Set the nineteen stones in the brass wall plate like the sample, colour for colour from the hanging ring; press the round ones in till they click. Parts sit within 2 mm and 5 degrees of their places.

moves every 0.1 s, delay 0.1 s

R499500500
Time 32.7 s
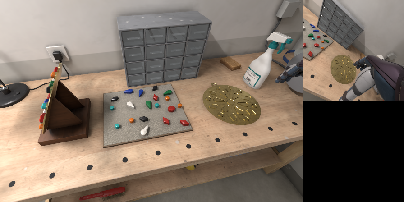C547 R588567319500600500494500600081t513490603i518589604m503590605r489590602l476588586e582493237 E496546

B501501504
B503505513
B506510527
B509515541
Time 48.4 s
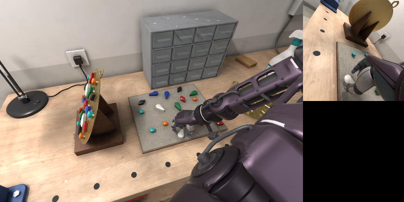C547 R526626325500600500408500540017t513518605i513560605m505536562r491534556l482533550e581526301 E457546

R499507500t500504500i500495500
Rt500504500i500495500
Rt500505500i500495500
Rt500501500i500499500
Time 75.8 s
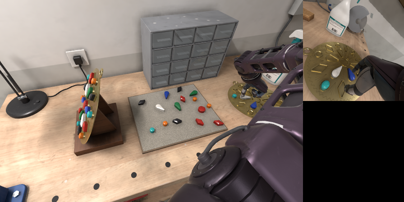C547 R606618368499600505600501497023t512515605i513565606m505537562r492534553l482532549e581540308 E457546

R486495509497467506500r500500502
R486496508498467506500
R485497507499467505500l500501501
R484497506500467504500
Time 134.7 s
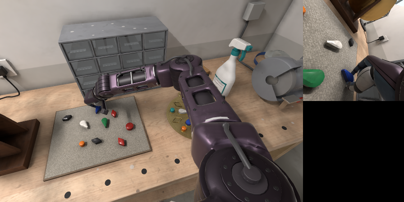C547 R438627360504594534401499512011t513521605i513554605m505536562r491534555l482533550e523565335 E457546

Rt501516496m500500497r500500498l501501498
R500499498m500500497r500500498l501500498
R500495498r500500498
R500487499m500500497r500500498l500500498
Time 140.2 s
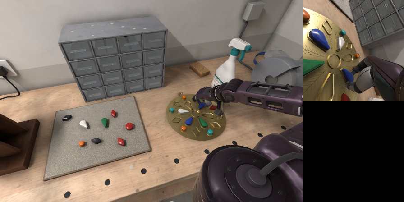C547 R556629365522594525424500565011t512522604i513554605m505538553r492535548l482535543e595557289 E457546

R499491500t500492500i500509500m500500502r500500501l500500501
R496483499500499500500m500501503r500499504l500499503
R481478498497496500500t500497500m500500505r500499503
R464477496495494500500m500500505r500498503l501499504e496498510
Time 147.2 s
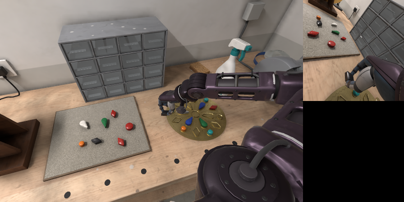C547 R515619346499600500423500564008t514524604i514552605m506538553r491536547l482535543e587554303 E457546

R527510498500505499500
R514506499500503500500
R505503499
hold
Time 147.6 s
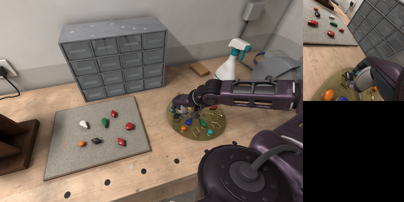C547 R525623345500600500427500569008t514524604i514552605m506538553r491536547l482535543e592553294 E457546

R498500500
hold
hold
hold
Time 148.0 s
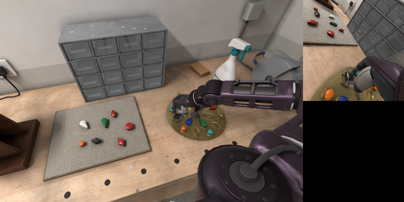C547 R525623345500600500427500569008t514524604i514552605m506538553r491536547l482535543e593553293 E457546

hold
R497500500
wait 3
R500505499
R500511500500500499500
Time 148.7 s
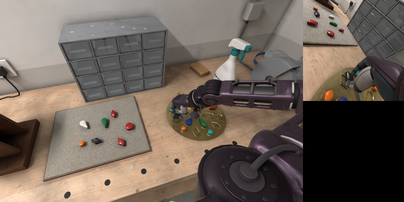C547 R525623345500600500427500569008t514524604i514552605m506538553r491536547l482535543e592553294 E457546

R500514500
R499512500
R498508499
hold
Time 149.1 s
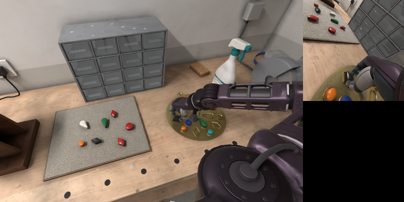C547 R525628345500600500427500569008t514524604i514552605m506538553r491536547l482535543e591554296 E457546

R500501499
R502500500
R501501500
R499501499
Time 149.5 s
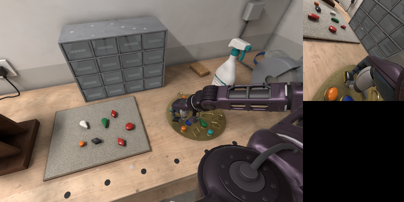C547 R525629345500600500427500569008t514524604i514552605m506538553r491536547l482535543e591554296 E457546

hold
R499501499
hold
hold
R499500499t500507498i500492498
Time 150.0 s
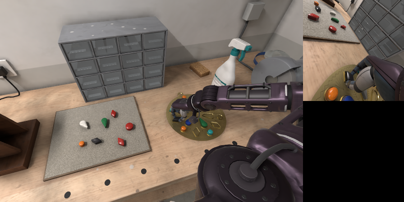C547 R525629345500600500427500569008t514524604i514552605m506538553r491536547l482535543e591554296 E457546

R499498499t501500500i500499500
Rt500498500i500502500
R499498499t501496500i501504500
R499492499t500492500i500510500m500500502r500500501l500500501
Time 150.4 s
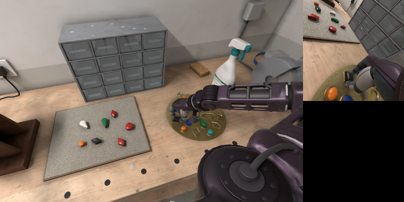C547 R525628345500600500427500569011t514522605i514554606m506538553r491536547l482535543e591554296 E457546

R496485499i499509499m500500505r500498505l500498504
R483478497500498500500t499496500i499506499r500499504l500499503
R467476495499496500500i499501500m500500505r500498504l501498505
R449480492498495499500m500499504r500500504
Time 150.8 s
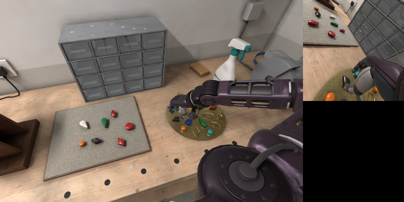C547 R521622344500600500426500568022t513516604i513563605m506538557r491534551l481534546e591553295 E457546

R439486489497495499500m500499504
R433491487497495499500r500501503
R433493486497496499500m500500502r500500502l500500501
R434495485498497499500
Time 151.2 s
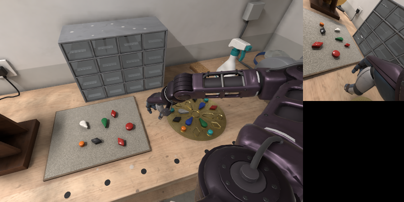C547 R498617340502600496422504562021t513516604i513562606m506537561r491534554l482533549e582556310 E457546

R434496483499497500500e445508542
R435499481500497501500e440504537
R437501478e437504531
R438503475e434509525
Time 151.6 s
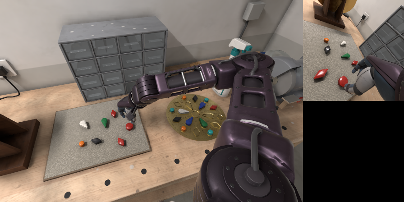C547 R472616333502600495420505559021t513516604i513562606m506537562r491534555l482533550e560559327 E457546

R440505473502501501500e434511519
R441508471503502501500
R444509471504504501500
R450510474503505502500e435506500
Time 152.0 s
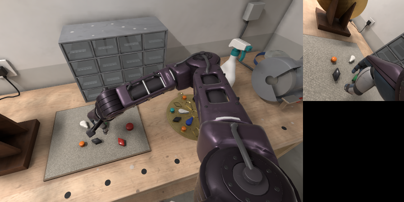C547 R449618323502600497421503561021t513516604i513562606m506537562r491534555l482533550e533563335 E457546

R460509478502506502500e446497497
R473507485502506501500e460494496
R484505491501505500500e474496496
R493503496e488496498
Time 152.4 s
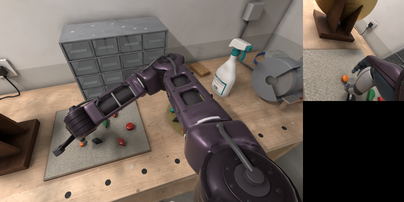C547 R435622316500600500426500567021t513516604i513562606m506537562r491534555l482533550e511564335 E457546

Re498498500
hold
hold
hold
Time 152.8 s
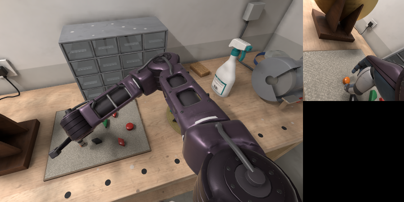C547 R434622315500600500427500568021t513516604i513562606m506537562r491534555l482533550e508563334 E457546

hold
hold
R501499498
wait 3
R499505500t499505500i500493500
R499511501e499501500
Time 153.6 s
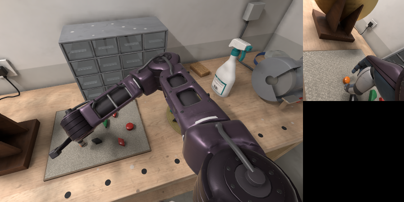C547 R434622315500600500427500568021t513516604i513562606m506537562r491534555l482533550e508563334 E457546

R500514500t500505500i500493499e496499499
R500511499t500504500i500492499e498498500
R500506499t500504500e499499500
Rt500504500
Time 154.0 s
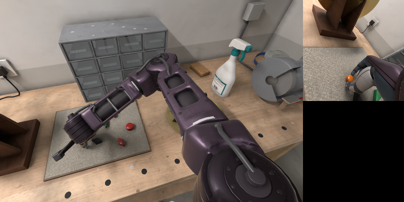C547 R434627315500600500426500568010t513522604i513553605m506537562r491534555l482533550e507563334 E457546

Rt500501500i500499500
Rt501506498i501495498m500500499r500500499
Rt501511497i502489496m500500497r500500497l501500498
Rt501515496i502486495
Rt501514496m500500497
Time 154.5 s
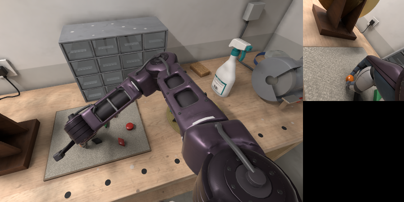C547 R434627316500600500426500568008t513523604i513551605m506537561r491534554l482533549e507563334 E457546

Rt501514496m500500497r500500498l501500498
Ri502486495r500500498
R500496499m500500497r500500498l500500498
R500488499r500500498l500500498
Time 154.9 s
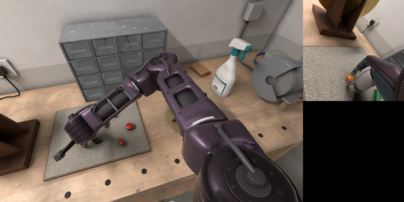C547 R434627316500600500426500568007t513524604i513550605m506537557r492534551l483533547e507563334 E457546

R506481502500497500500
R518480509499491499500m500500498r500500498l500500498
R533483516499487499500
R548486523498488498500e564484504
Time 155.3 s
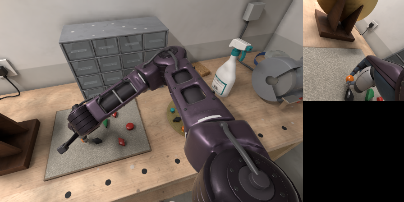C547 R439621318501600499422501562007t512524604i513550605m506537555r492534549l482533544e512559335 E457546

R556489524497491497500m500501498r500501499l500501499
R559491523497494497500
R559493521498496498500
R559494520498498498500
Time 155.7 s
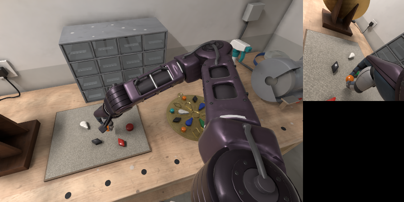C547 R460618328504600496415505552008t512524604i513550605m506538553r492534548l482534543e538555335 E457546

R559495518498499498500t502514496i502487495r500501499l500501499
R559496516498500497500
R560497515499501498500
R560498513500502498500e553512458
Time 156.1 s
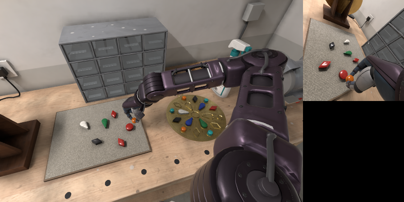C547 R484616335506600494415509551008t513524604i513550605m506538553r492535547l482535543e564556325 E457546

R559499512500503499500e548515454
R560500511500504499500
R560501511501504499500
R562503509501504499500
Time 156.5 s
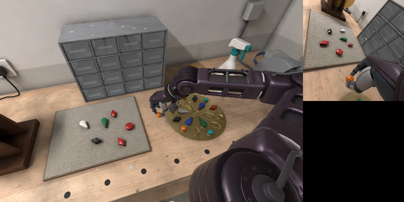C547 R508615340506600494417509555008t513524604i513550605m506538553r492535547l482535542e584560307 E457546

R562503509501505500500e526511451
R563504508502506501500e521510452
R562505508502506501500e517509455
R561506507502506501500e512509460
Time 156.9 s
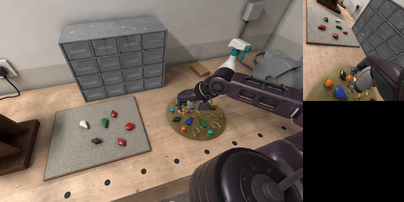C547 R533616343505600495421507561008t513524604i513550605m506538553r492535547l482535542e595564287 E457546

R561507507502506502500
R560509506503506502500
R556510506503506501500
R550510506502506501500
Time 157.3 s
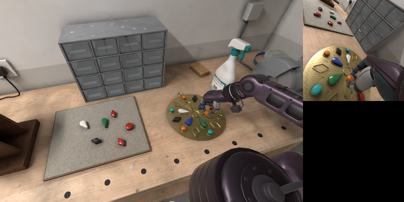C547 R557619346501600498426502568008t513524604i513550605m506538553r492535547l482535542e599567273 E457546

R538509505501505501500e499512492
R524507504501504500500e499509495
R512505503
hold
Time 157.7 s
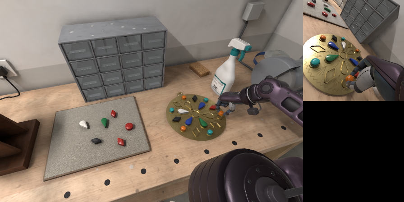C547 R571623348499600500431500572008t513524604i513550605m506538553r492535547l482535542e598571268 E457546

hold
hold
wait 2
R498500501
hold
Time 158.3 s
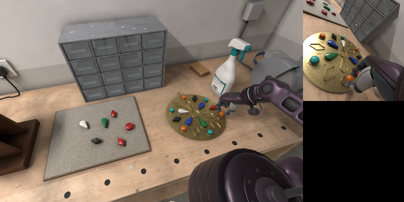C547 R572623348500600500431500572008t513524604i513550605m506538553r492535547l482535542e599571268 E457546

R498499501
R498499500
hold
hold
R499506500
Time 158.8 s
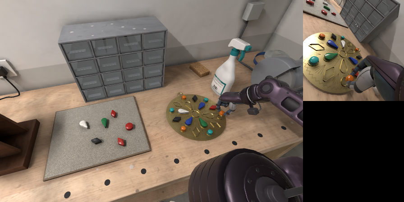C547 R572623349500600500431500572008t513524604i513550605m506538553r492535547l482535542e599571268 E457546

R499511500
R499512500
R498509500
R498506500
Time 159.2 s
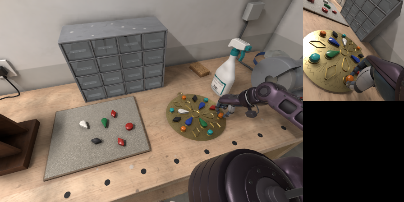C547 R572627349500600500431500572008t513524604i513550605m506538553r492535547l482535542e598572269 E457546

R498504500
R499502500
hold
hold
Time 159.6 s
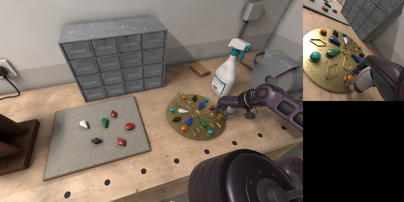C547 R572628349500600500431500572008t513524604i513550605m506538553r492535547l482535542e598573269 E457546

Rt501507498i501493498
R499499500t500501500i500499500
Rt500498500i500502500
R498498500t500496500i500504500
R498491500t500491500i500511500m500500502r500500501l500500501
R495483499500499500500t500491500i499511500m500499506r500498503l500498504
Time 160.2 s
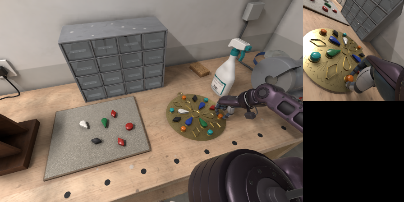C547 R572628349500600500431500572011t512522604i513552605m506538553r492535547l482535542e598573269 E457546

R480478496500494499500t500496500m500499505r500499505l500499503
R461477494499488497500i500503500m499500505l501499505
R442482492498484495500m499499504r500500502e499489519
R431488490497482495500m500499504r500500502l501499503e496490529
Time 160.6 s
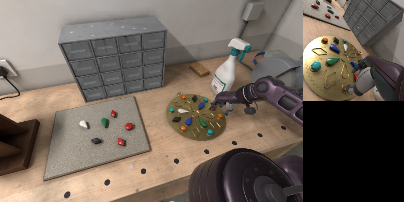C547 R565621348502600500426501567023t512515604i512563605m506537558r492534551l482533546e599569270 E457546

R427493488497480495500m500499503l500499502e493491536
R426495486497479496500r500500502l500500502e488490544
R426497484497478498500r500500502e484492547
R427498482497478500500
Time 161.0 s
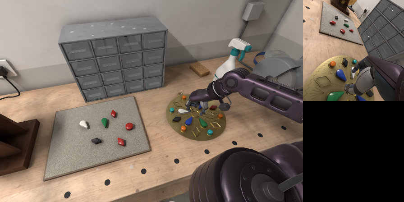C547 R538617343509600498411509545022t512515604i513563605m505536562r492534554l482532549e596565284 E457546

R428500479498477501500
R430501477498478502500
R431503475499479504500
R432504473499480505500
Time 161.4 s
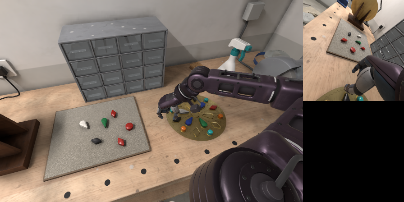C547 R510617335510599498402510516022t512516604i513563605m505536562r492534555l482533550e586560304 E457546

R434506471500481506500
R437507471500483506500
R443508473500485506500e451494535
R451508477500487505500e453495529
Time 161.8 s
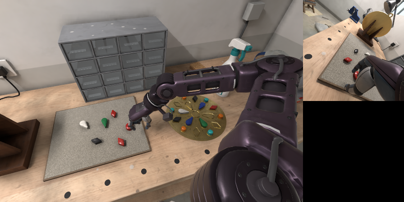C547 R485619324504600499401504490022t512516604i513563605m505536562r492534555l482533550e569557322 E457546

R466507484501491503500
R479506490501494502500
hold
R497501498
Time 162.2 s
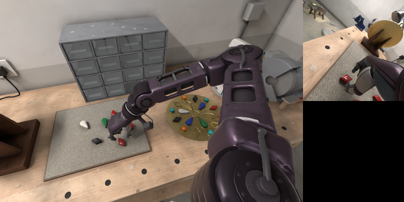C547 R470622317501600500403501476022t512516604i513563605m505536562r492534555l482533550e554556330 E457546

hold
hold
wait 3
R501500498
hold
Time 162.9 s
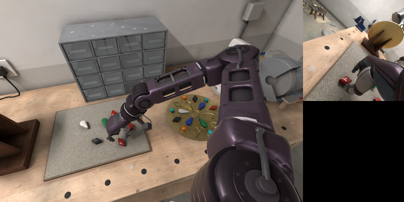C547 R469622317500600500403500476022t512516604i513563605m505536562r492534555l482533550e553556330 E457546

R501500499
hold
hold
hold
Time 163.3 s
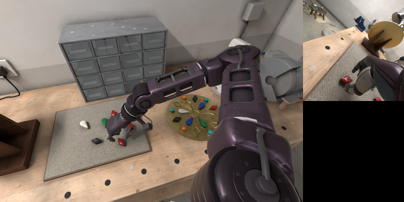C547 R470623317500600500403500476022t512516604i513563605m505536562r492534555l482533550e553556330 E457546

R499505499500498500500t500505500i500495500
R498510498500496499500
R499513498t500505500
R499511499t500504500i500495500
R500507499t500504500i500495500
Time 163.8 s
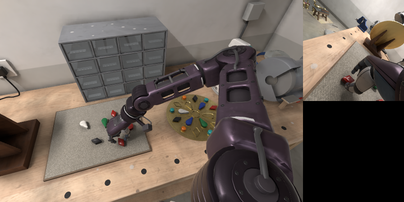C547 R469626317501600500404501472015t513520604i513559605m505536562r492534555l482533550e552557331 E457546

Rt500504500i500495500
Rt500504500i500495500
Rt500504500i500495500
Rt500503499i500496499
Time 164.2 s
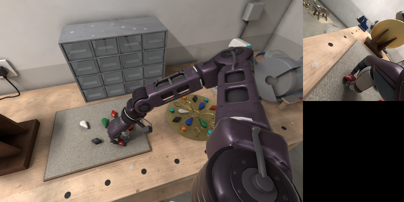C547 R469628317501600500404501472009t513524605i513554606m505536562r492534555l482533550e551558331 E457546

Rt501509497i502491497m500500498r500500498l500500498
Rt501514495i502486494m500500497
Rt501515495r500500497l501500498
Rt501515495i502486495m500500497l501500498
R499495499m500500497r500500498
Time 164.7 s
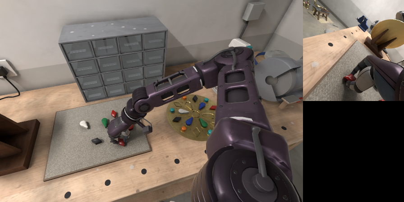C547 R469628317501600500404501472007t513524604i513552605m505536560r492534553l482533548e551558331 E457546

R499486499r500500498l500500498
R509479502500503500500
R528478507499508499500t502514496m500500497r500500498l500500498
R547481512498513499500
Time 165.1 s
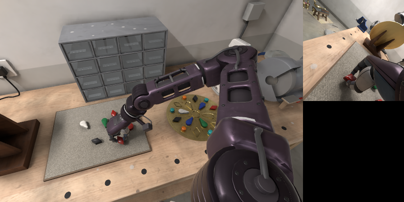C547 R470623317501600500404501473007t512525604i513553605m505536557r492534551l482533546e554556330 E457546

R558485514498517498500r500500498l500501498
R562490514498520498500m500501498
R563494514499522497500e556513444
R563497513499524498500r499501499l500501499e549516439
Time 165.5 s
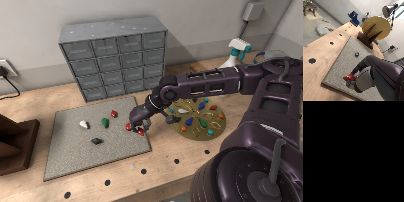C547 R491617323502600497400502495007t513525604i513553605m505537554r492534549l482534544e576558315 E457546

R563501512500525499500e542517435
R564505509501526499500e536512432
R565509507503526500500e528510430
R563511505503525500500m500500499r500501499l500500499e520508434
